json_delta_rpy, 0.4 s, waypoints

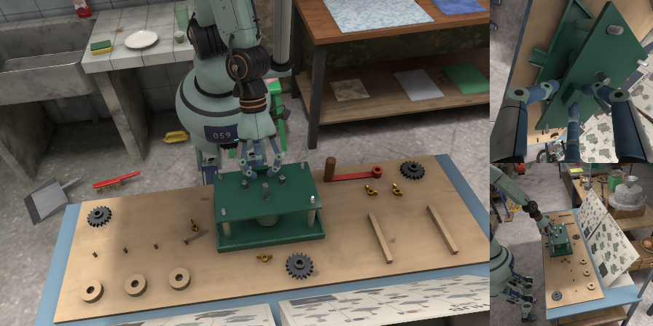R 381 74 140, 40 1 -92, 92 0 40, 38, tips 0 -30 146, 20 16 145, -20 16 146. Base. Camera 954 20 795, -68 2 -74, 11 99 -8

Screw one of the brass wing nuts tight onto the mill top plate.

{"arm": {"position": {"x": 0.3, "y": -0.6, "z": 3.4}, "rotation": {"roll": 0.0, "pitch": -0.2, "yaw": 0.0}, "grip": 0.36, "thumb": {"thumb_x": 0.0, "thumb_y": -3.2, "thumb_z": 0.3}, "index": {"index_x": 10.0, "index_y": 1.0, "index_z": 1.0}, "middle": {"middle_x": -9.7, "middle_y": 0.4, "middle_z": 0.8}}, "base": {"forward": 0.0, "left": -0.1, "turn_left": 0.0}}
